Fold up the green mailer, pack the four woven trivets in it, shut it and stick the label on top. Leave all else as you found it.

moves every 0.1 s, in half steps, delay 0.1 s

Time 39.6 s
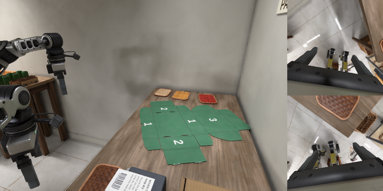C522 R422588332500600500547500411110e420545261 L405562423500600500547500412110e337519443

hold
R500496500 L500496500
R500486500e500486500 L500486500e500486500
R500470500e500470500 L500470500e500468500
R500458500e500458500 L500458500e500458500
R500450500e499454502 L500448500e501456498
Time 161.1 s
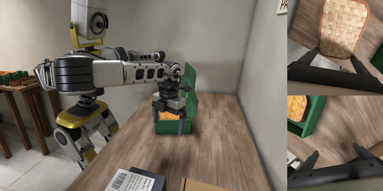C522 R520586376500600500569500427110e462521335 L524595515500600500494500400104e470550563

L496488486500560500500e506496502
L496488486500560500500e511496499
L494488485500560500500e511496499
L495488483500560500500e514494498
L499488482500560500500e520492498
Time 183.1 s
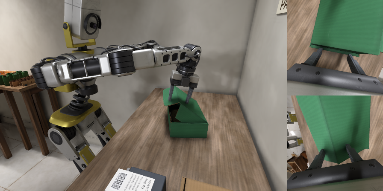C522 R536575413482598501598519492067e482523380 L552595460497591459400500509079e511529538

R503502500
hold
hold
R501506498500500487500e494484472
R503510497497500475497
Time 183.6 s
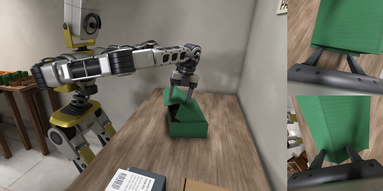C522 R536575413482598501598519492067e482523381 L552595459497591458400500508079e511529538

R503510497497500472500
R506510499498500473495
R507510501498500473500
R508508499498500473495
R508506499497500475500
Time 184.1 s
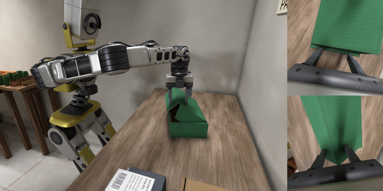C522 R537577413509600499599491492055e477518367 L552595459497591458400500508079e511529538

R508506499497500475494
R508510499498500473500
R507512498498500473492
R504514498498500478495
R498514499497500482500
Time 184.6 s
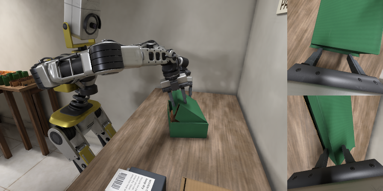C522 R538579413532595498594467492041e473517361 L552595460497591458400500508079e511529538

R500510500499500489500
hold
hold
hold
hold
R498512499499500492500e495494493
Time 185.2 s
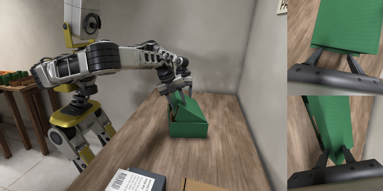C522 R538581413539592497592461493044e473516359 L552595459497591458400500508079e511529538

R496522499498500483497
R496526499498500480508
R494526498498500483500
R493528499500500487500
R493526499499500494504
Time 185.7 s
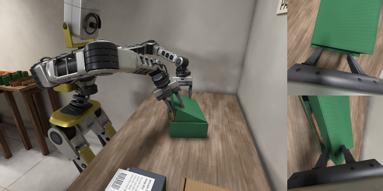C522 R536585413552585496585448493043e472517357 L552595460497591458400500508079e511529538

R490520500500500516500
R488512498502500535505
R487510500502500545500
R486512502502500548505
R488512503503500544500
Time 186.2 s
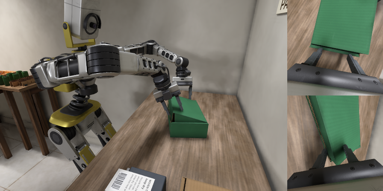C522 R534588413536593497593464493053e473518359 L552595459497591458400500508079e511529538

R492514501504500537500e516516525
R494518501505498529500
R496518502502498522500
R497520500500500516500
R499520502500500510500
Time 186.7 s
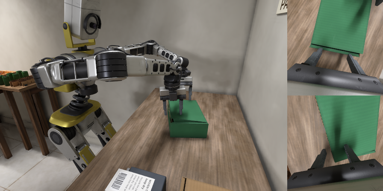C522 R531592413506600500600494493058e477523365 L552595459497591458400500508079e511529538

R500520500501500506500
R500518500
R500512500500500503500
R500506500500500503503
hold
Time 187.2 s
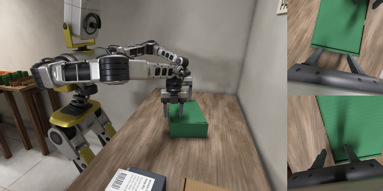C522 R531595413501600500600499492058e478526366 L552595459497591458400500508079e511529538

hold
hold
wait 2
R480506499 L477510500
R456506498 L454510499
R443506498 L440510498
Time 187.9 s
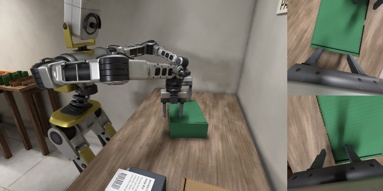C522 R530595413501600500600499492061e478526365 L550595459497591458400500508079e510529538

R441506497e484486472 L440510498
R443506498 L440510498
R443506498 L439510500
R443506498 L440510498
R447502493499500502469 L444506499502500501460
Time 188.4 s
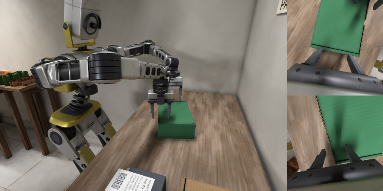C522 R514595413502600500600499492061e472522355 L535595459497591458400500508079e505529545

R469476475497504495500 L466484511505490504460
R496448451493510484500e462456464 L494462521507478503460
R515452420488518470500e448454453 L511460522509460508484e491478508
R520474395486524460500e440470444 L518474522511444512500e495478503
R523488382484526456500e435484443 L521484522513436513500e500482500
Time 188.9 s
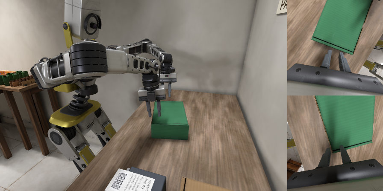C522 R510588402514599494598485485030e464515347 L530589462500593462400497491023e502527548

R524488381482526455500e437492447 L519488521513434513500e502486494
R523486382482526455500e438502453 L519490521511434512500e506486492
R521484384482524455500e441510455 L521490519511436512500e506484489
R520484383482524455500e444518461 L519488521513436513500e508484486
R520484383482526455500e449524464 L517488521512434514500e508484483
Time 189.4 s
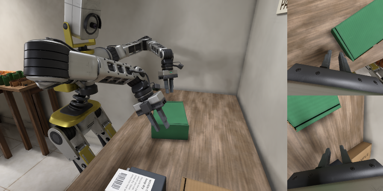C522 R516584371549583473577445469030e447514333 L535586467508597475424490436023e503522547

R518484381482526455500e453530470 L517488521512434514500e508484483
R516484390483524458500e457540471 L517488521513436513500e509484482
R509488431487514474500e474532482 L517488521513436513500e511484480
R504494475495506491500 L517488521511434512500e509484482
R501498498 L517488521511434512500e509486482
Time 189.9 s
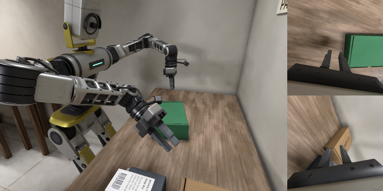C522 R520580343566556450545417466030e435522325 L540582473505600493482494402023e506517541

L513488518511440512500e508488483
L507492511507462508500e506492487
L502498504503486503500
hold
hold
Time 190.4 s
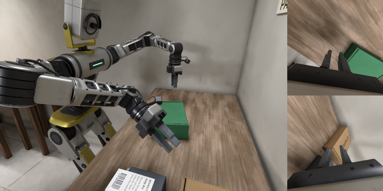C522 R520580343566556450545417466030e435522325 L543580477500600500518500402023e507515539

hold
B497500495
B486500482
R498500499 L498498499 B472501464
R494498498 L497496497 B460502449
B454502441
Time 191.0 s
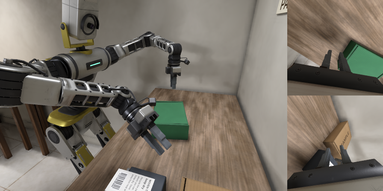C522 R510580339563556447543417464030e423522326 L539580472500600500512500401023e506515536

B455502442
B462502450
B473501465
B488501484
R504502501 L503502503
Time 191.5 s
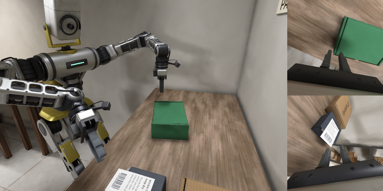C522 R467580333552556436535417457030e380522337 L521580458500600500493500400023e502515526

hold
R503500500
hold
hold
hold
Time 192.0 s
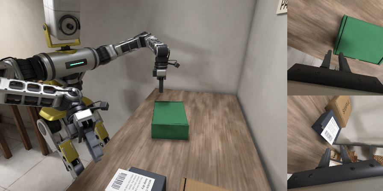C522 R467580333552556435535417456030e380522337 L521580458500600500492500400023e502515526

R499528502
R497552503
R499544502
hold
hold
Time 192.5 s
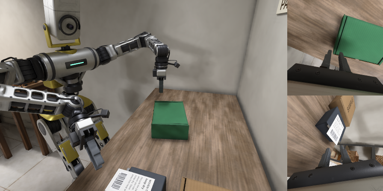C522 R467587333552556435535417456030e382526337 L521580458500600500492500400023e502515526

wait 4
R500498500
hold
hold
hold
R512516494489498491500
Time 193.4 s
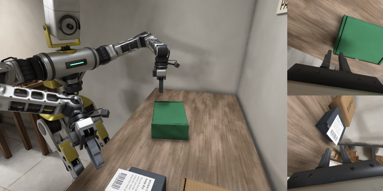C522 R467587333552556435535417456030e382526337 L521580458500600500492500400023e502515526

R523528488478498482500e526548500
R530530485477498481500e526556500
R531522487481498485500e530540504
R530512488
R526504490497500497500
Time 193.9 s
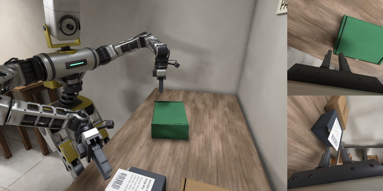C522 R473593330559538429524408471030e387535337 L521580458500600500492500400023e502516526

R515500494
R507500498
hold
R500500500500500500470
hold
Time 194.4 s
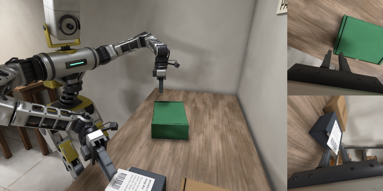C522 R476593329559537428524407471030e390536338 L521580458500600500492500400023e502515526

hold
hold
hold
hold
R500498500
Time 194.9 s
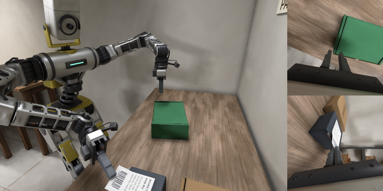C522 R476593329559537428525407473002e390536338 L521580458500600500492500400023e502515526

R502488501
R503474500
R504452498
R503434500e480462497
R504424498504500498500e484458500
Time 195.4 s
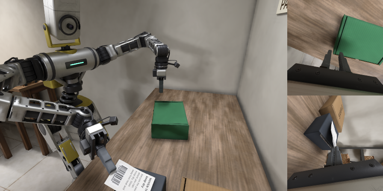C522 R477585329559537428524407472000e389533337 L521580458500600500492500400023e502515526

R506430499
R504458498
R501486498
hold
R500500500
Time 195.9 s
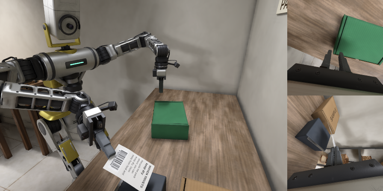C522 R478574329559538429524407471000e386526337 L521580458500600500492500400023e502515526

hold
hold
hold
R527476537499478502500 L542510493500504500500
R552454573499454502500 L580518487500508500500
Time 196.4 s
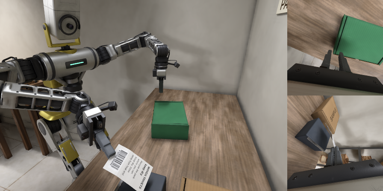C522 R479572332563538432526407472000e385525337 L524580457500600500491500400023e503516525

R562450588500446500500e496472505 L562516490
R560462592500446500500e503476505 L521506496
R559476593500444500500e511484506
R559488593500444500500e516490505
R557496592501444498500e525496507
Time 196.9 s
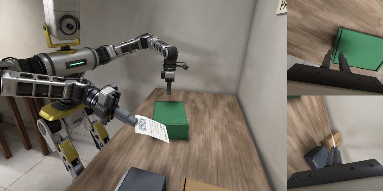C522 R496563356588538471536407489000e387520339 L532583456500600500489500401023e504517521

R556498593501444498500e529494508
R554500592500446500500
R553502594500446500500
R550502594500444500500
R549502593500444500500
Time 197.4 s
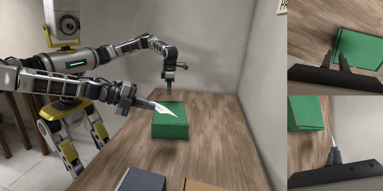C522 R509563379592538514537407506000e396519341 L532583456500600500489500401023e504517521

R549504593500446500500
R547510592500446500500
R546520590500444500500
R544532589502446501500
R539544585502450501500
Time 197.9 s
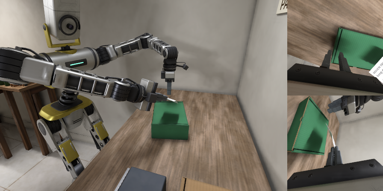C522 R522566403573538557529407524000e415518352 L532582456500600500489500401023e504517521

R532554575500456500500
R521560550500472500500
R509558527500488500500
R502536510
hold
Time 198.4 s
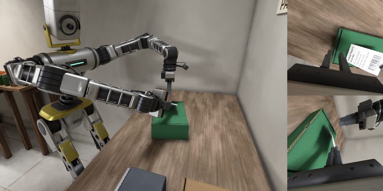C522 R528581418555538575523407531000e432533366 L532583456500600500489500401023e504517521

R501500498
hold
hold
R499512494 L499500489
R499526489 L499502476
R500532487501502498500 L498504470
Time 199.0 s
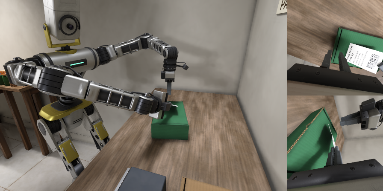C522 R528582418555538574523408531000e432534366 L532583455500600500489500401023e504517521

R502530488 L497504472
R500532490 L497504475
R498532493 L497506469
R498520496 L494516444e507498447
R500518497 L491530418e507502424
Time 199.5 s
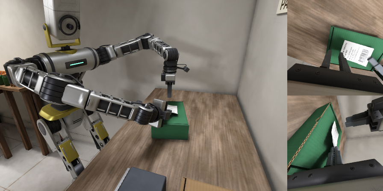C522 R528589415556537574522407530000e431540366 L531584447500600500489500401023e506517514

L492544430500502500500
L495548458
L501540483
R498512496503498497514 L501528493
R498508499 L501518498
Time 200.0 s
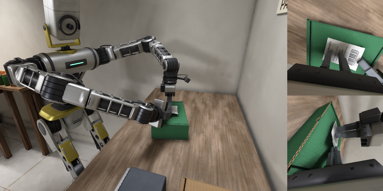C522 R528590415555539573524408531000e432540366 L530593434500600500488500401023e508520499

R500506497 L503512500
R500502497
R499500494
R496498476
R495494452501500498516
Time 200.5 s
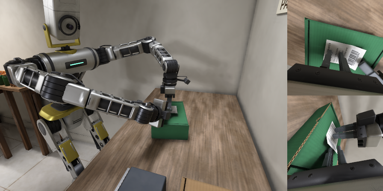C522 R528589415555538574523408531014e432540366 L530595433500600500488500401023e508521499

R493476433495500503500
R493458423488500508500
R491448418484500510500
R489448417483500512500
R491444416484500513500
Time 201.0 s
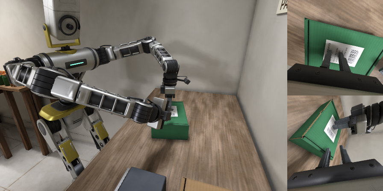C522 R525582398553546571527411537030e428532362 L530595433500600500488500401023e508521499

R493448423486500512500e499474502
R495470452491500508500e498492499
R498492483
hold
hold
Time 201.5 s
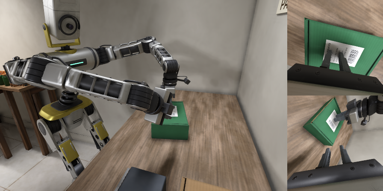C522 R523571382549557566534418546030e427526361 L530595433500600500488500401023e508521499

hold
hold
R504502501
R504504501
hold
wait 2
